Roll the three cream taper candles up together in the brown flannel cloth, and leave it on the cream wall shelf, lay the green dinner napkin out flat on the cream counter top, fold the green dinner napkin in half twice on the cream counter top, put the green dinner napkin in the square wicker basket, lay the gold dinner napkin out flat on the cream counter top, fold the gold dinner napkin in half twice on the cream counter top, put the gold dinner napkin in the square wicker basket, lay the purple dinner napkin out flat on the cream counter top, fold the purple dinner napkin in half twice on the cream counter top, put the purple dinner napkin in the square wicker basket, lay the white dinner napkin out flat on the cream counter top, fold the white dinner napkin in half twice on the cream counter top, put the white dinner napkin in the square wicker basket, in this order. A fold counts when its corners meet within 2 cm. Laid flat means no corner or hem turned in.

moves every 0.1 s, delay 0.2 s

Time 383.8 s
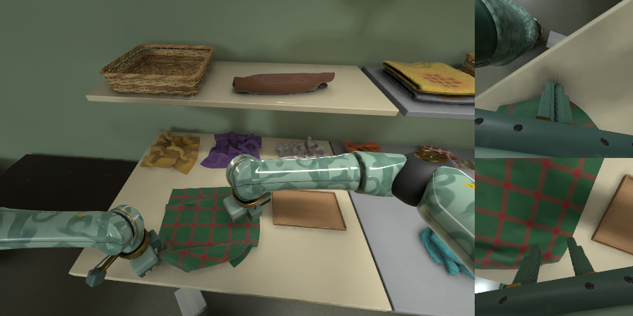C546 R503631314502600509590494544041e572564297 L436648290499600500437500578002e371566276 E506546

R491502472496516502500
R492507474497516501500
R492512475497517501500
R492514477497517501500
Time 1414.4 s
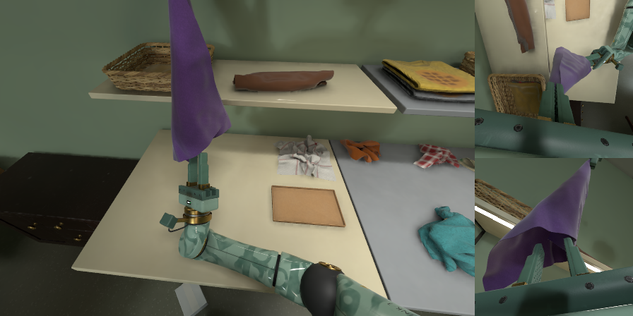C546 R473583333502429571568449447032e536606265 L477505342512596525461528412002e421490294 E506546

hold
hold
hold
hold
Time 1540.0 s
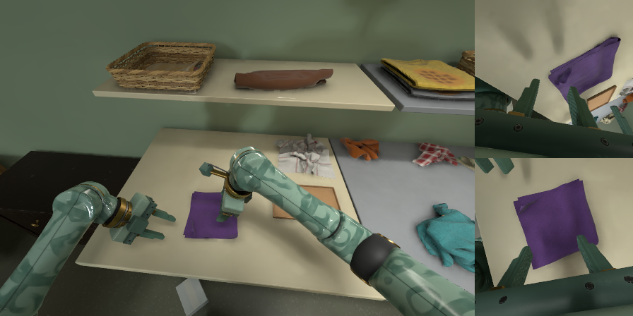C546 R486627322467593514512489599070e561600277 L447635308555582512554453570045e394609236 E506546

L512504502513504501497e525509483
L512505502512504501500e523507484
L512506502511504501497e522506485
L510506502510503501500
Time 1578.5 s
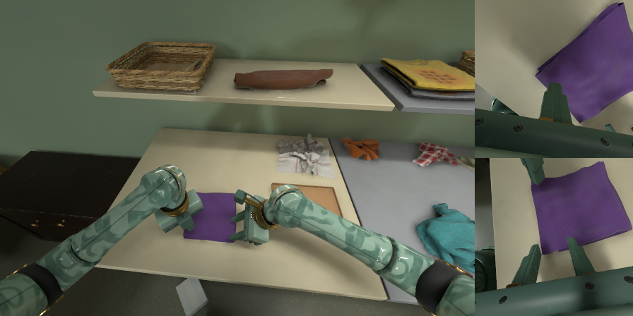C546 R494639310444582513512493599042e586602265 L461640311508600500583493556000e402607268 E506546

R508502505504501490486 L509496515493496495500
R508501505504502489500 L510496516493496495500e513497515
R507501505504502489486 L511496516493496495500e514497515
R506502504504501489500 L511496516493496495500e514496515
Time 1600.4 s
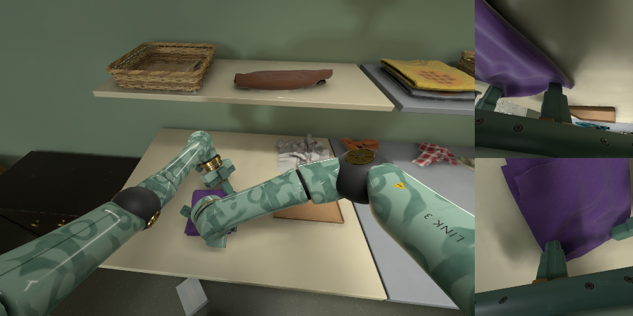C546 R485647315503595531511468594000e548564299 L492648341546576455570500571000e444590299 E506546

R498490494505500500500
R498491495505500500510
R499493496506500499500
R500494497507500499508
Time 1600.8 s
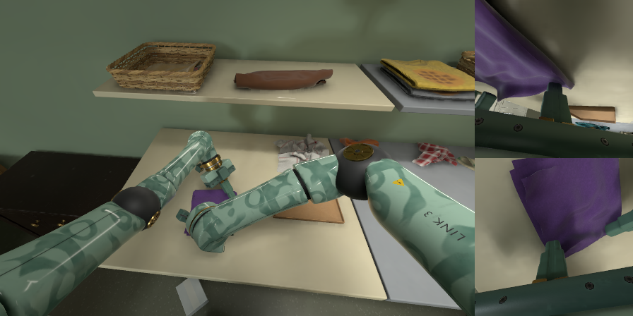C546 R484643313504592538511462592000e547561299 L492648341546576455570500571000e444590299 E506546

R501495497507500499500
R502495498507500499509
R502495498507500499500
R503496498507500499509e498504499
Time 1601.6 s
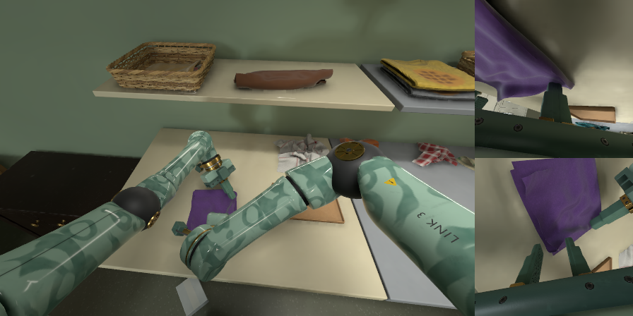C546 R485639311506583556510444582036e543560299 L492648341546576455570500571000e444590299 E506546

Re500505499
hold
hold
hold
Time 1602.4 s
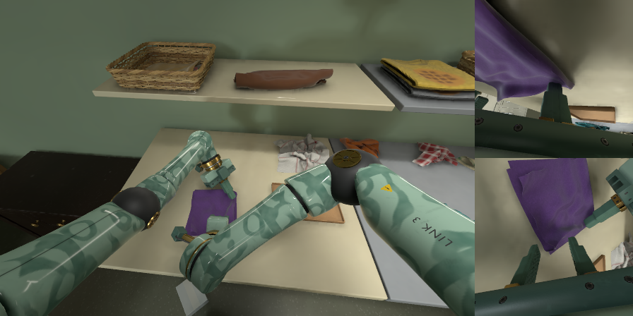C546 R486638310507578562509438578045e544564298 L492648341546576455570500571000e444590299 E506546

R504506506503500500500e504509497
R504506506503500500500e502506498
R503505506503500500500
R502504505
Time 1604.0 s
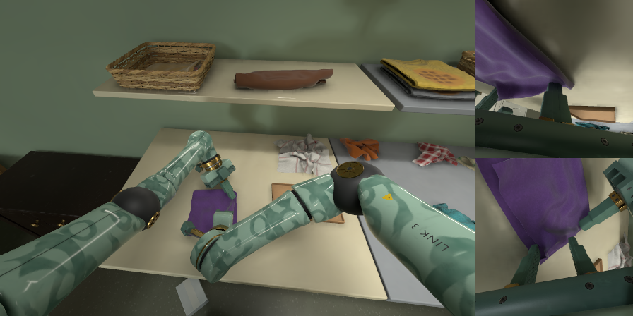C546 R489643318508574567509433574045e547570297 L492648341546576455570500571000e444590299 E506546

R502500500
R503500500
R504500500
R505500500
R505500500
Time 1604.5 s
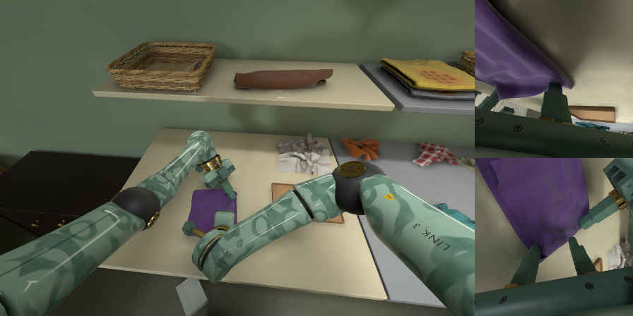C546 R490643318507574567509433574045e548570297 L492648341546576455570500571000e444590299 E506546

R504500500
R503500500
hold
hold
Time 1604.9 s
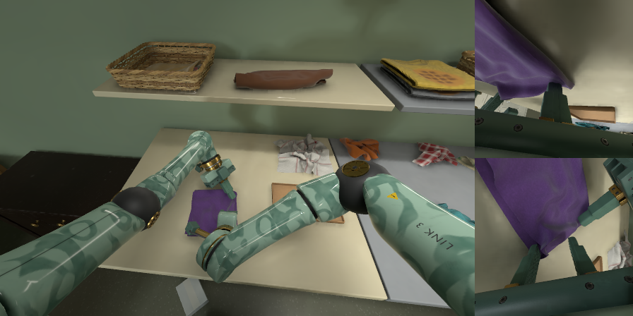C546 R492643318507574567509433574045e549569297 L492648341546576455570500571000e444590299 E506546

R500499500
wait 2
R501500500
R502500501
R504500501
R505500501
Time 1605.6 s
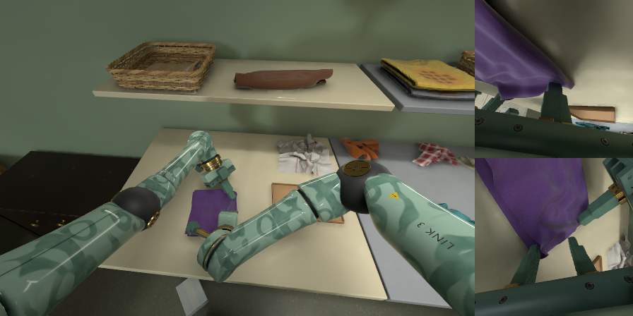C546 R492643318507574567509433574045e550569297 L492648341546576455570500571000e444590299 E506546

R505500501
R505500501
R504500501
R503499500
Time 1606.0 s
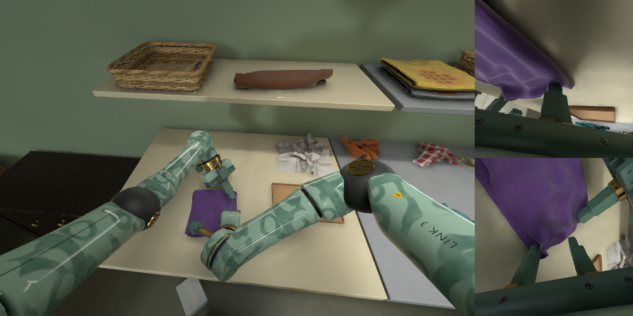C546 R494643319507574567509433574045e552569297 L492648341546576455570500571000e444590299 E506546

hold
R501500500
hold
R500500500
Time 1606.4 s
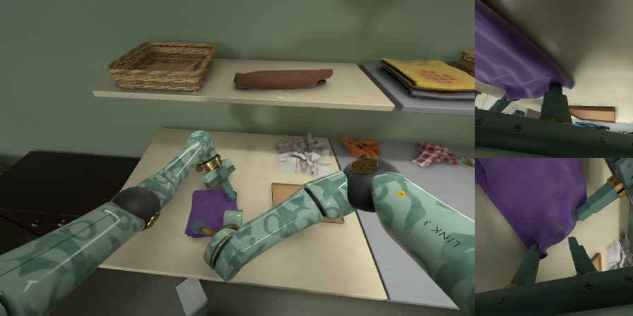C546 R495643319507574567509433574045e553569298 L492648341546576455570500571000e444590299 E506546

hold
L499498500
L499494500
L499488500
L499485499
L498485498
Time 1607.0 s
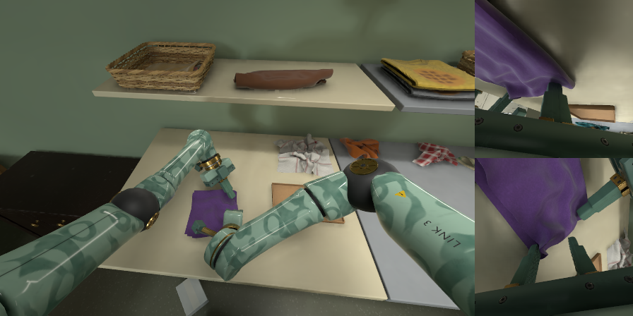C546 R495643319507574567509433574045e553569297 L491646341546576455570500571000e443591299 E506546

L496487498500500501500
L494490498501498502500
L493492497502496502500
L489493494502494503500
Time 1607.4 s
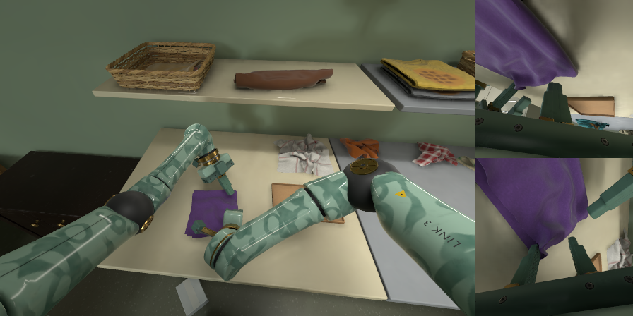C546 R495643319507574567509433574045e553569297 L490640341545577456570500572000e440592298 E506546

L486494492502492504500e480515485
L482495489503491505500e477516483
L480496488503491505500
L479496487503491506500
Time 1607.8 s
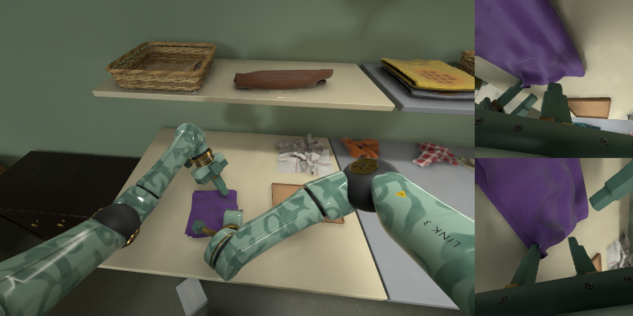C546 R495643319507574567509433574045e553569297 L485638338545581464562501579000e432598293 E506546

L480497485503490506500
L481497484503490506500
L482498484503490505500
L485499485503491505500
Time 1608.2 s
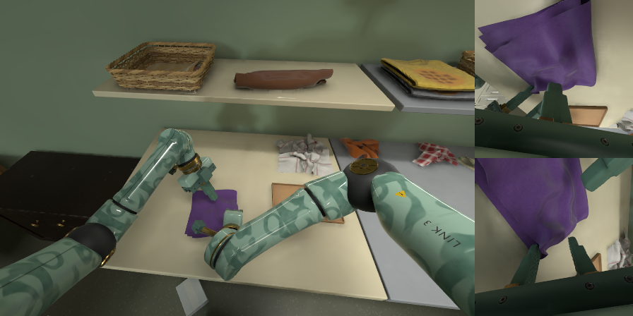C546 R495643319507574567509433574045e553569297 L476636332542587475549501587000e420603285 E506546

L488500485502491506500
L490501484501491507500e487504485
L491502483500490507500e489504486
L492503481500489507500
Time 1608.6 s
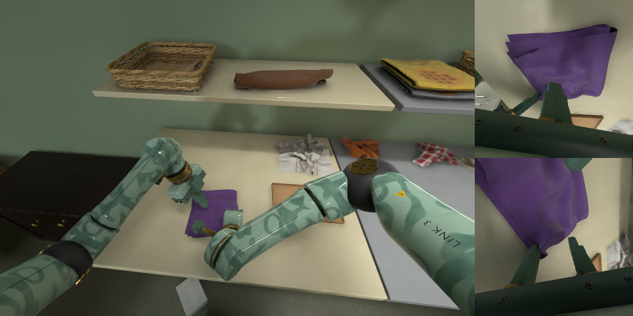C546 R495643319507574567509433574045e553569297 L470636326537592485536500593000e411605278 E506546

L493505479500489508500
L492506478500489508500
L492506478500489508500
L493506478499489508500
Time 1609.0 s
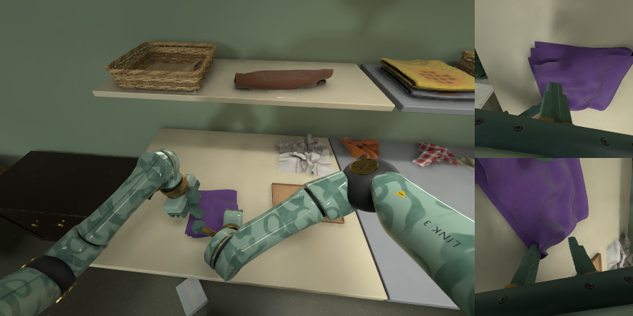C546 R495643319507574567509433574045e553569297 L466637317529595492520502598000e405607272 E506546

L494506480499490508500e494501490
L494506483500491507500e496502491
L495505485500491506500
L496503489500492506500
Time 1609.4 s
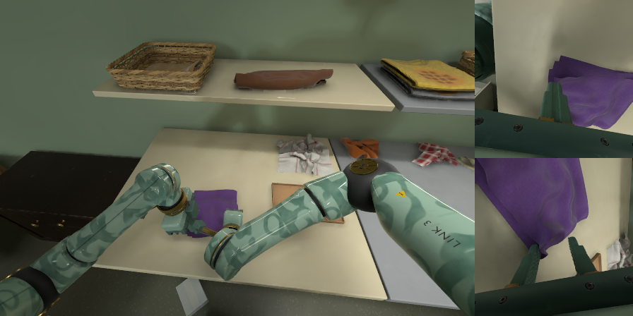C546 R495643319507574567509433574045e553569297 L463640308518598496504504600000e401607267 E506546

L498502494500494505500
L499501497500497503500
hold
hold
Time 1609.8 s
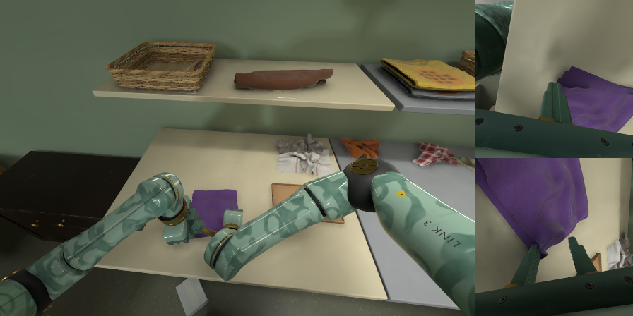C546 R495643319507574567509433574045e553569297 L462642304511599498493503600000e399606266 E506546

hold
L501501499
L502502499499500501500
L503503499
L504505499500500501500
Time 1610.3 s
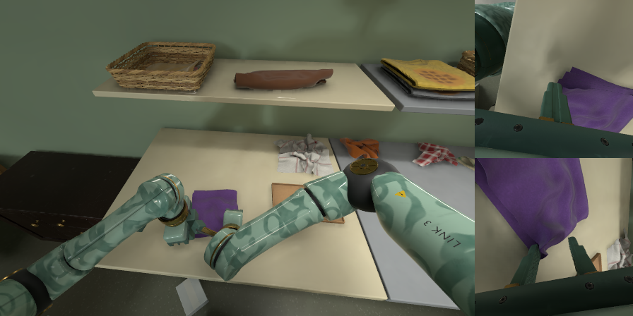C546 R495643319507574567509433574045e553569297 L462642304510599497493503600000e399606266 E506546

L505507498500500502500
L505507498500500502500
L505506499500500502500
L505505498
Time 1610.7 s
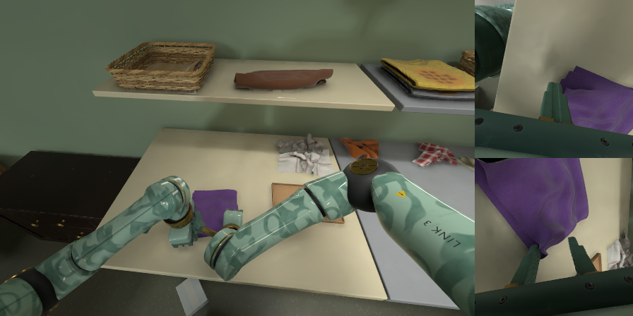C546 R495643319507574567509433574045e553569297 L464644304508600497492504600000e401607266 E506546

L503504499500500501500
L502503499500500501500
hold
hold
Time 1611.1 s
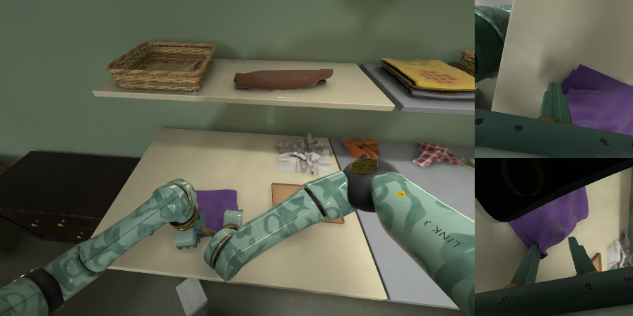C546 R495643319507574567509433574045e553569297 L465647303506600497492504600000e404608266 E506546

hold
L498498500500501501500
L497496500500503501500
L496496501500504501500
L496496501500503501500
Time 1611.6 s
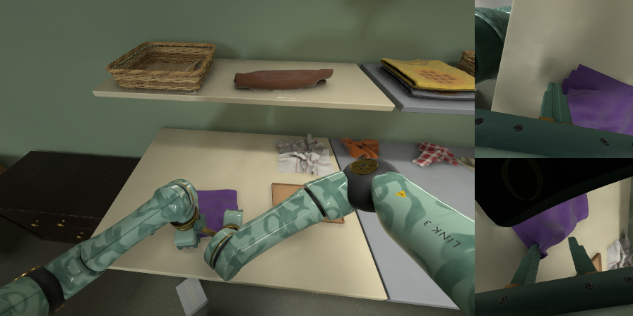C546 R495643319507574567509433574045e553569297 L465646303505600497494504600000e404608267 E506546

L496498501500502501500
L496500502e500501498
hold
L498501501
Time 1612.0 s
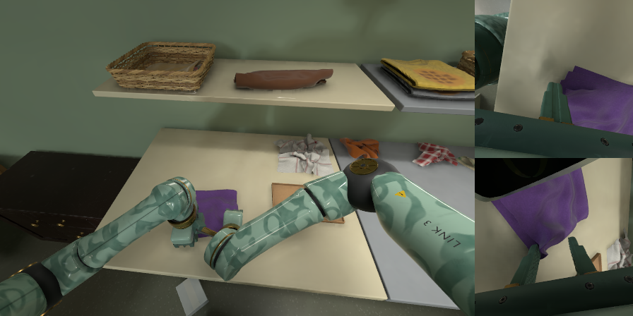C546 R495643319507574567509433574045e553569297 L463645304503600497498504600000e403607268 E506546

L499502501
L500503500
L500505499
L500506499
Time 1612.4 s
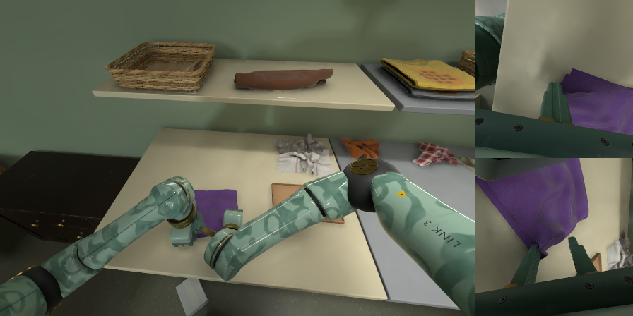C546 R495643319507574567509433574045e553569297 L462646305503600496498504600000e403608267 E506546

L500506500
L500505500
L500504500
L500503499
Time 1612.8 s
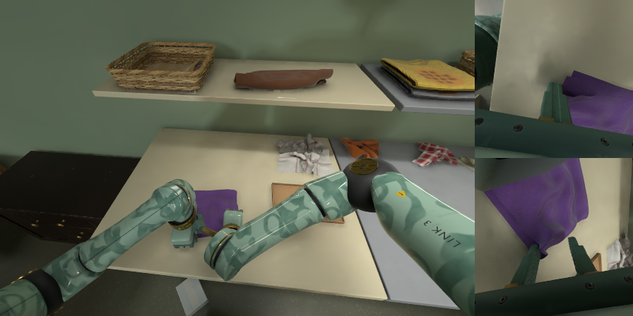C546 R495643319507574567509433574045e553569297 L462649304504600496498504600000e403609266 E506546

L500502499
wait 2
R499500500 L499502499
R498499500 L498502499
R497499500 L497502500
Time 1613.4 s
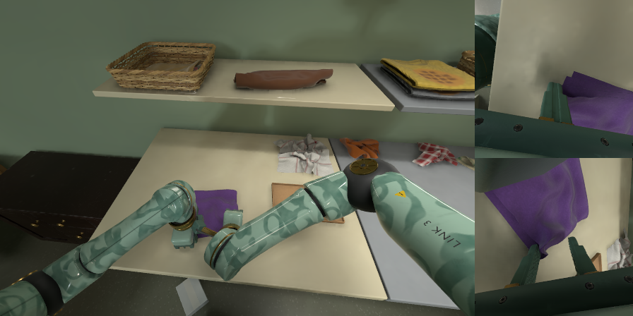C546 R495643319507574567509433574045e553569297 L462649305503600497498503600000e404609265 E506546

R496499499 L496502500
R496500499 L495502499
R496499500 L495502499
R497499500 L496502499
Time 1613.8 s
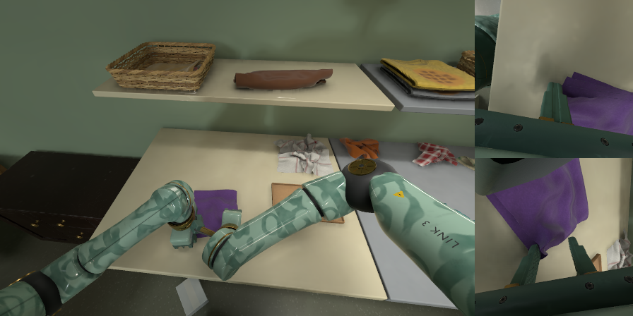C546 R494643319507574567509433574045e552569297 L462649305504600497498503600000e403609265 E506546

R498499500 L497502499
hold
hold
hold
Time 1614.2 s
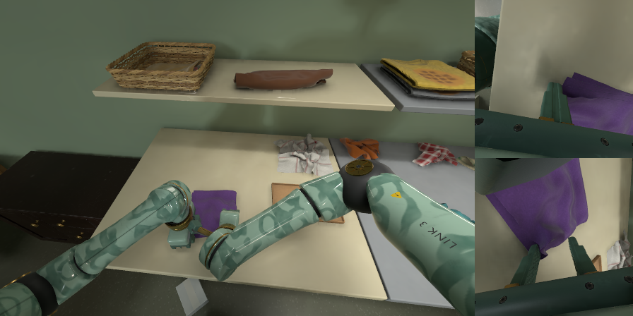C546 R493643319507574567509433574045e551569297 L460649305504600497498503600000e402608264 E506546

R499499498
R499497496
R499495493
R499494492
R499495493
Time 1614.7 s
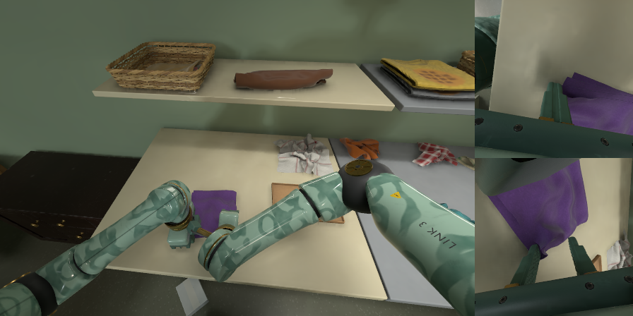C546 R493642318507574566509433574045e551569297 L460649305504600497498503600000e401608264 E506546

R499496495e496496501
R501498496
R505500497499500500500
R509502497498500500500
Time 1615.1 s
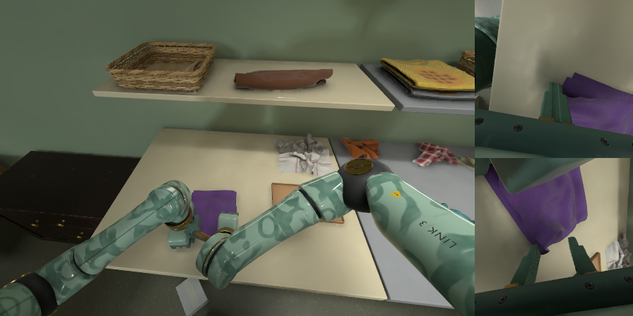C546 R492640315507574567509433574045e550568298 L460649305504600497498503600000e401608264 E506546

R510503498498500500500
R509503498498500500500
R507502499
R504502501498500500500
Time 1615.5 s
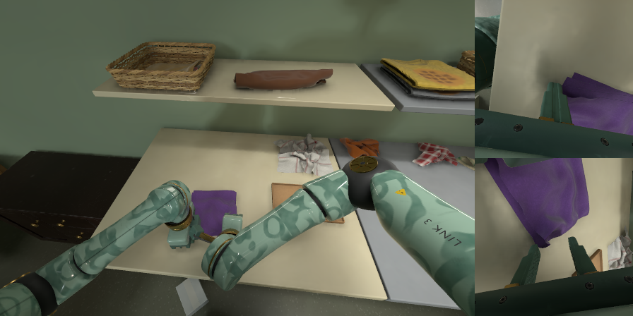C546 R495641314507576565509435575045e553568298 L460649305504600497498503600000e401608264 E506546

R501503503497500500500
R500502504
R500501504498500500500
hold
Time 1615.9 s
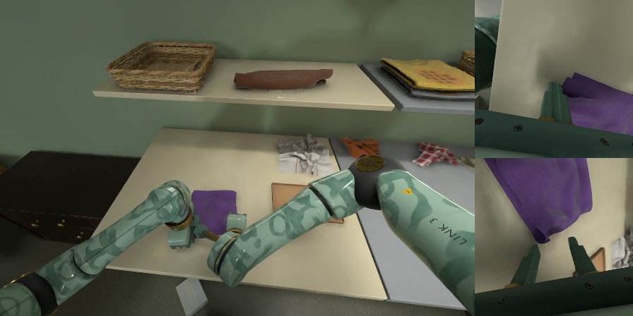C546 R497642314507578563509437577045e555567298 L460649305504600497498503600000e401608264 E506546

hold
R500500500
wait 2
R500500501498500500500
R500501503495500501500
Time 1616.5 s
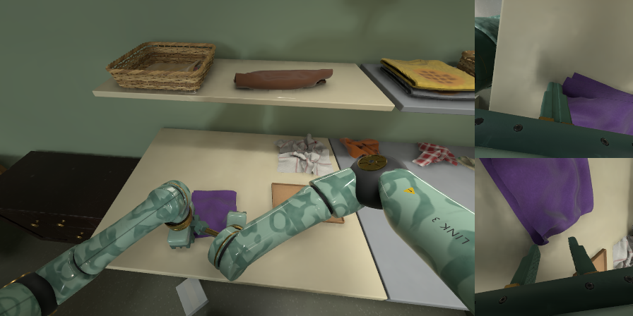C546 R497642315507579561509438578045e556567298 L460649305504600497498503600000e401608264 E506546

R500502506494500501500
R500503507493500500500
R499502506493500500500
R499502504494500501500
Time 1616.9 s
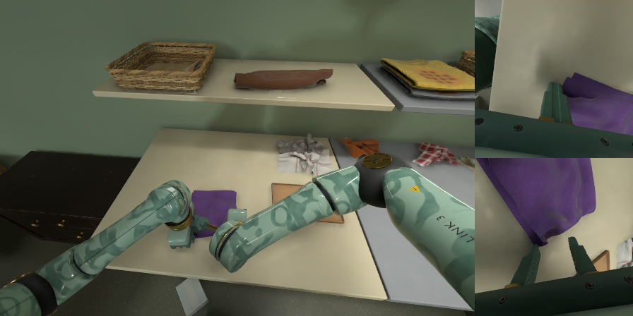C546 R497643317506582557510443582045e557566298 L460649305504600497498503600000e401608264 E506546

R500503502
R500503500
R500504500
R500504500
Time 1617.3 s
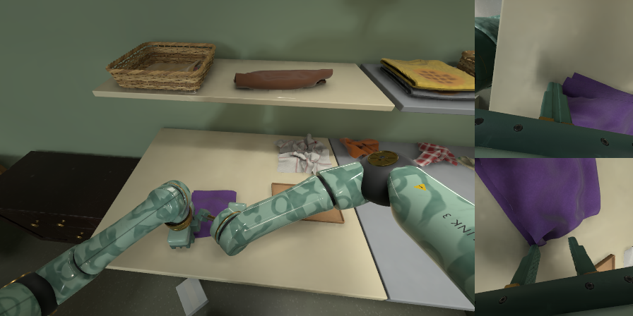C546 R497644319506587550510450586045e559566298 L460649305504600497498503600000e401608264 E506546

R500504500
hold
hold
hold
L498502500
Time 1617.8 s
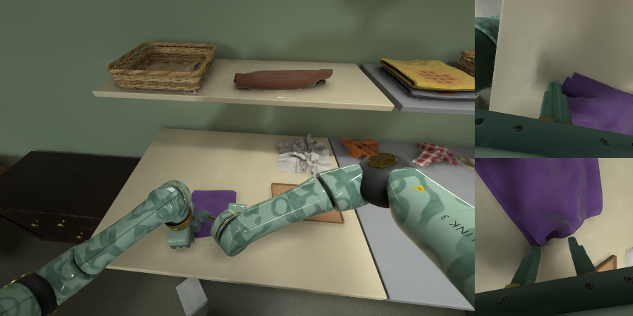C546 R497645319505587550510450586044e559566298 L460649305504600497498503600000e401608264 E506546

L497502500
L496502499
L495502499
L495502500
L495502500
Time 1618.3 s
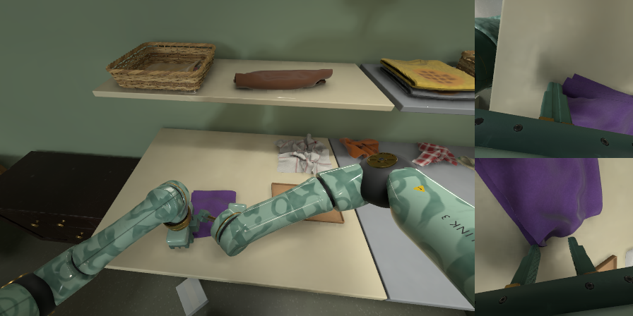C546 R497645319505587550510450586044e559566298 L459649305504600497498503600000e401608264 E506546

L496502500
L497502500
hold
hold
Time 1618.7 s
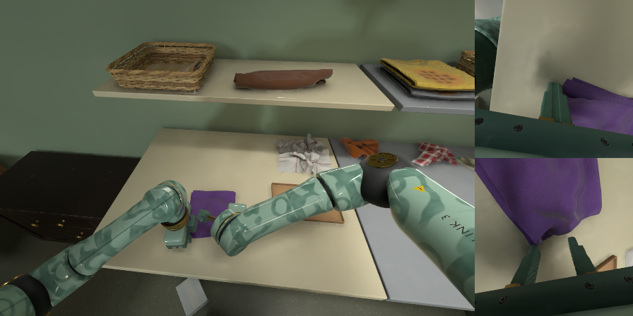C546 R497645319505587550510450586044e559566298 L458649305504600497498503600000e400608264 E506546

hold
L498502500
L497502500
L497502500
L496502500
L495502500
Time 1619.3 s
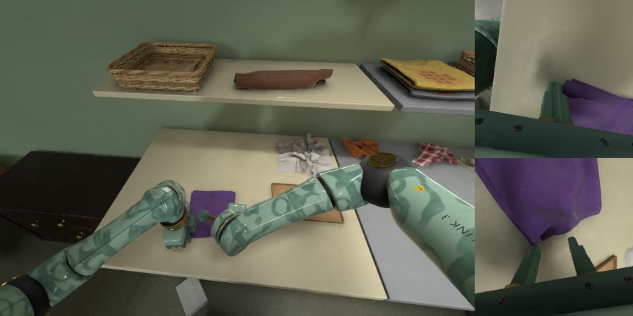C546 R497645319505587550510450586044e559566298 L457649305504600497498503600000e399607264 E506546

L494502501e499501496
L495502501
L496502500
L496502500
